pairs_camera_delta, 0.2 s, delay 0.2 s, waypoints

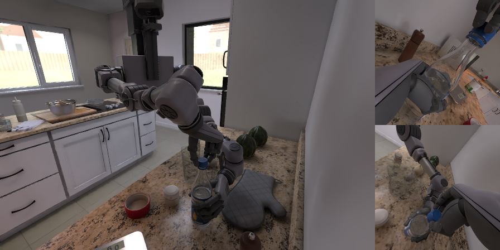R 45 104 514, 0 94 34, 77 -22 61, 29, tips 15 24 124, 22 67 126, 5 69 125, -12 43 56, -28 40 51. L 23 249 559, -93 34 -10, -22 -33 92, 40, tips 15 -16 123, 23 -71 125, 5 -72 125, -14 -79 121, -36 -83 108. Base. Camera 1467, 0 -94 -33

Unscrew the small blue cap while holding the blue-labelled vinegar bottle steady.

R: position x=+1 y=+0 z=+0 rotation rx=-0.1 ry=+27.6 rz=+9.9 grip=+14 thumb thumb_x=+0 thumb_y=-6 thumb_z=+0 index index_x=+1 index_y=+9 index_z=+0 middle middle_x=+0 middle_y=+7 middle_z=+0 ring ring_x=+0 ring_y=-3 ring_z=+9 little little_x=+0 little_y=-1 little_z=+3 | L: position x=+0 y=+0 z=+0 rotation rx=+0.1 ry=+0.1 rz=-0.2 grip=-15 thumb thumb_x=+0 thumb_y=-27 thumb_z=-5 index index_x=+0 index_y=+14 index_z=-3 middle middle_x=+0 middle_y=+11 middle_z=-4 ring ring_x=+0 ring_y=+5 ring_z=-1 little little_x=-7 little_y=+7 little_z=+1 | base forward=+0 left=+0 turn_left=+0.0
